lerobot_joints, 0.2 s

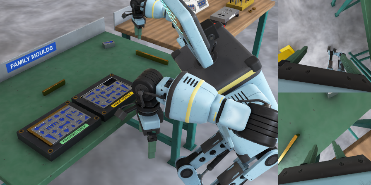R joints 98 103 -67 54 -85 92 -54, 223 -830 77, 0 0 -100, 11 -99 0, 48. L joints 7 130 47 104 128 -94 40, 443 316 275, 0 0 -100, 0 -100 0, 110. Torso joints 328. Base. Camera 631 1064 997, -18 -80 -57, -98 21 0
{"right_j1.pos": 98.1, "right_j2.pos": 103.0, "right_j3.pos": -67.4, "right_j4.pos": 54.1, "right_j5.pos": -85.2, "right_j6.pos": 92.0, "right_j7.pos": -54.3, "right_grip.pos": 44, "left_j1.pos": 7.4, "left_j2.pos": 130.0, "left_j3.pos": 47.1, "left_j4.pos": 103.6, "left_j5.pos": 128.2, "left_j6.pos": -94.3, "left_j7.pos": 39.9, "left_grip.pos": 100, "t1.pos": 327.9, "forward.pos": 0.0, "left.pos": 0.0, "turn_left.pos": 0.0}

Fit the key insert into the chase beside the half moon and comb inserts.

{"right_j1.pos": 98.1, "right_j2.pos": 102.8, "right_j3.pos": -67.3, "right_j4.pos": 54.0, "right_j5.pos": -85.2, "right_j6.pos": 92.0, "right_j7.pos": -54.3, "right_grip.pos": 44, "left_j1.pos": 7.3, "left_j2.pos": 130.1, "left_j3.pos": 47.1, "left_j4.pos": 103.5, "left_j5.pos": 128.2, "left_j6.pos": -94.3, "left_j7.pos": 39.9, "left_grip.pos": 100, "t1.pos": 327.9, "forward.pos": 16.1, "left.pos": -30.0, "turn_left.pos": 3.1}
